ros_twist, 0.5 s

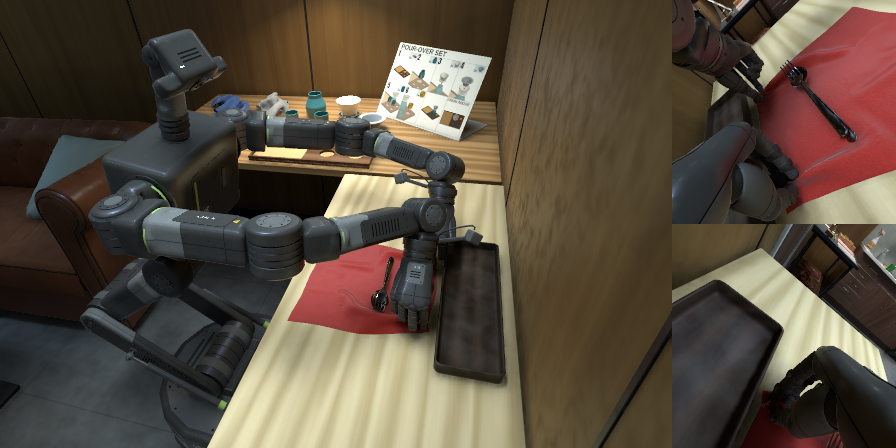R 629 -134 15, 0 0 -100, 0 -100 0, 0, tips 15 37 125, 24 50 126, 6 52 126, -10 40 66, -21 39 60. L 625 66 15, 1 0 -100, -1 100 0, 3, tips 15 -34 124, 23 -51 126, 6 -53 125, -10 -40 66, -21 -39 60. Base. Camera 678 -723 696, -27 76 -59, 95 29 -7

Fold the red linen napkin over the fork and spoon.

right_twist: {linear: {x: -0.002, y: 0.000, z: 0.007}, angular: {x: 0.00, y: 0.00, z: 0.00}}
right_gripper: {position: 0.000}
right_thumb: {thumb_x: 0.003, thumb_y: 0.030, thumb_z: -0.012}
right_index: {index_x: -0.005, index_y: -0.013, index_z: -0.005}
right_middle: {middle_x: -0.001, middle_y: -0.013, middle_z: -0.008}
right_ring: {ring_x: -0.001, ring_y: 0.000, ring_z: -0.006}
right_little: {little_x: 0.000, little_y: 0.000, little_z: -0.007}
left_twist: {linear: {x: 0.001, y: 0.001, z: 0.007}, angular: {x: 0.00, y: 0.00, z: 0.00}}
left_gripper: {position: 0.000}
left_thumb: {thumb_x: 0.000, thumb_y: -0.013, thumb_z: 0.002}
left_index: {index_x: 0.000, index_y: 0.004, index_z: -0.001}
left_middle: {middle_x: 0.000, middle_y: 0.009, middle_z: 0.000}
left_ring: {ring_x: 0.000, ring_y: 0.000, ring_z: 0.000}
left_little: {little_x: 0.000, little_y: 0.000, little_z: 0.000}
cmd_vel: {linear: {x: 0.000, y: 0.000}, angular: {z: 0.000}}
